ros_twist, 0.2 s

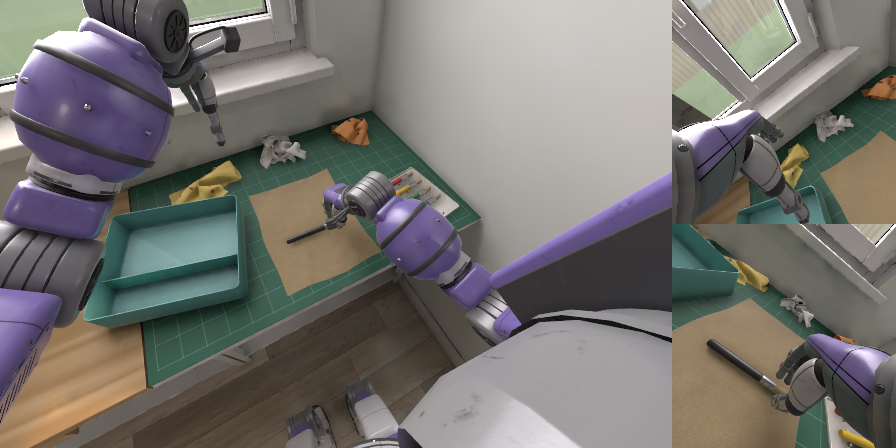R 446 -181 49, 0 0 -100, 100 8 0, 23, tips 15 28 124, 24 66 125, 6 65 126, -10 40 66. L 581 11 306, 0 0 -100, -100 0 0, 96, tips 15 12 123, 21 -106 124, 4 -106 125, -13 -107 122. Base. Head -23 56. Camera 94 -28 601, 51 -22 -83, -40 -92 0

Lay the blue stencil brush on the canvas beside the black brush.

right_twist: {linear: {x: -0.030, y: -0.181, z: 0.002}, angular: {x: 0.00, y: 0.00, z: 0.08}}
right_gripper: {position: 0.023}
right_thumb: {thumb_x: 0.000, thumb_y: 0.000, thumb_z: 0.000}
right_index: {index_x: 0.000, index_y: 0.000, index_z: 0.000}
right_middle: {middle_x: 0.000, middle_y: 0.000, middle_z: 0.000}
right_ring: {ring_x: 0.000, ring_y: 0.000, ring_z: 0.000}
left_twist: {linear: {x: 0.000, y: 0.000, z: 0.000}, angular: {x: 0.00, y: 0.00, z: 0.00}}
left_gripper: {position: 0.096}
left_thumb: {thumb_x: 0.000, thumb_y: 0.000, thumb_z: 0.000}
left_index: {index_x: 0.000, index_y: 0.000, index_z: 0.000}
left_middle: {middle_x: 0.000, middle_y: 0.000, middle_z: 0.000}
left_ring: {ring_x: 0.000, ring_y: 0.000, ring_z: 0.000}
cmd_vel: {linear: {x: 0.000, y: 0.000}, angular: {z: 0.00}}
head: {pan: 0.00, tilt: 0.00}
